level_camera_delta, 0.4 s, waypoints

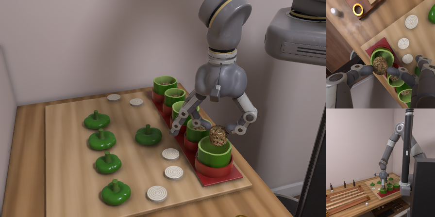R 129 436 654, 3 100 -1, -94 3 33, 34, tips 0 -31 158, 30 101 174, 0 27 161, -30 100 173. Base. Camera 569, 0 50 87, 100 1 0

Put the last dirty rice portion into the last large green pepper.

R500506500500500500486t500503499i500500500m500496498r500500500 B501500501
